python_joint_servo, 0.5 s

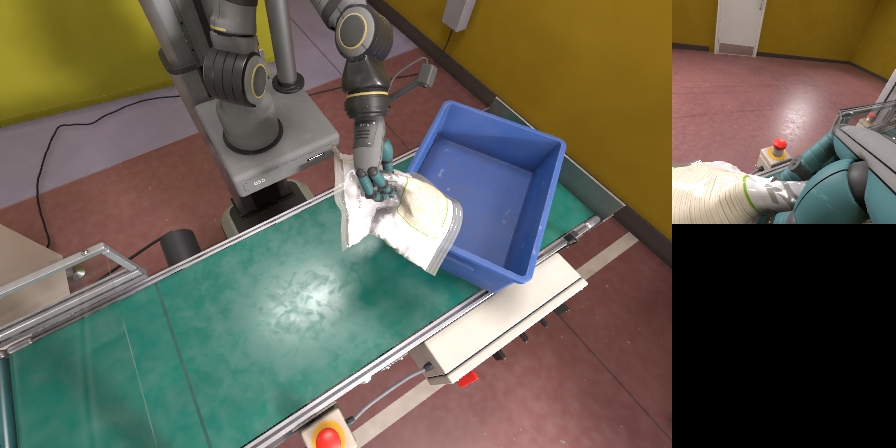R joints 47 -27 62 122 -15 35 95, 465 95 1020, 43 23 -87, 56 -83 5, 7, tips 9 22 105, 18 39 105, 5 44 106. Torso joints 474. Camera 663 -117 1432, -40 24 -88, 51 86 1
arm.servo_j([0.827, -0.463, 1.082, 2.133, -0.255, 0.608, 1.651])
arm.gripper.move(0.007)
arm.move_thumb(0.009, 0.022, 0.105)
arm.move_index(0.018, 0.039, 0.105)
arm.move_middle(0.005, 0.044, 0.106)
torso.move(0.474)

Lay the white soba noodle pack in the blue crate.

arm.servo_j([1.234, -0.614, 1.710, 1.701, -0.172, 0.970, 1.964])
arm.gripper.move(0.000)
arm.move_thumb(0.015, 0.047, 0.097)
arm.move_index(0.016, 0.026, 0.097)
arm.move_middle(0.004, 0.035, 0.101)
